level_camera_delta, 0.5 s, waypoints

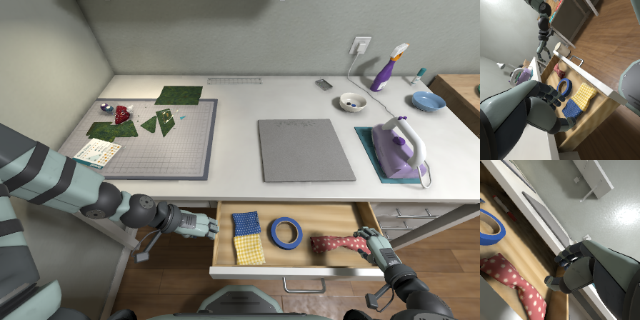R 354 621 169, -3 90 44, -8 -44 89, 31, tips 13 18 104, 17 61 105, 3 62 105, -10 62 102. L -103 565 175, 9 99 8, -100 9 1, 33, tips 12 -17 104, 17 -63 105, 3 -62 105, -11 -63 102. Base. Head 0 52. Camera 753, 0 79 61, 100 0 0

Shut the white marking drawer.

R501501478518497502476t501511498i500492499m500493500r500495500 L500500500500500500501t500500500i500500500m500501500r500501500 B500500500
